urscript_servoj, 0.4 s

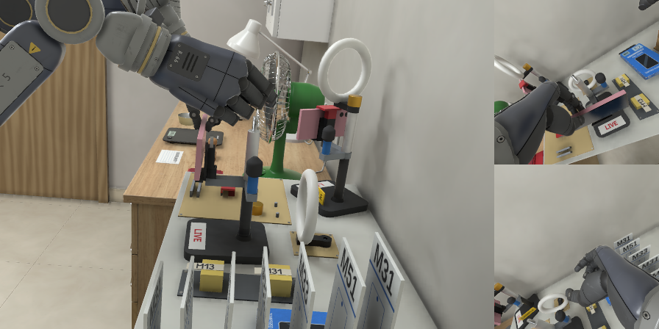R joints 21 53 -33 96 32 -71 76, 633 -71 326, 36 78 -50, 91 -42 0, 23, tips 15 20 125, 15 73 126, 7 44 74, -10 40 66, -21 39 59. L joints 33 93 -81 103 58 -90 86, 523 103 229, 3 -8 -100, -96 -28 0, 2, tips 15 -36 124, 24 -53 125, 6 -54 125, -10 -43 56, -22 -41 51. Torso joints 585. Camera 734 -658 453, -15 92 -35, 98 20 9
servoj([0.3663, 0.9233, -0.5685, 1.6819, 0.5663, -1.2438, 1.3242]) # right
rq_move(193) # right
set_thumb([0.015, 0.020, 0.125]) # right
set_index([0.015, 0.073, 0.126]) # right
set_middle([0.007, 0.044, 0.074]) # right
set_ring([-0.010, 0.040, 0.066]) # right
set_little([-0.021, 0.039, 0.059]) # right
servoj([0.5746, 1.6286, -1.4208, 1.7981, 1.0146, -1.5775, 1.4948]) # left
rq_move(249) # left
set_thumb([0.015, -0.036, 0.124]) # left
set_index([0.024, -0.053, 0.125]) # left
set_middle([0.006, -0.054, 0.125]) # left
set_ring([-0.010, -0.043, 0.056]) # left
set_little([-0.022, -0.041, 0.051]) # left
set_torso([0.585])

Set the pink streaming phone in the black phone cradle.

set_ring([-0.010, 0.041, 0.066]) # right
set_little([-0.021, 0.039, 0.060]) # right
servoj([0.5716, 1.6206, -1.4301, 1.8146, 0.9849, -1.5893, 1.5489]) # left
rq_move(255) # left
set_thumb([0.020, -0.073, 0.104]) # left
set_index([0.019, -0.034, 0.116]) # left
set_middle([0.005, -0.037, 0.115]) # left
set_little([-0.021, -0.041, 0.051]) # left
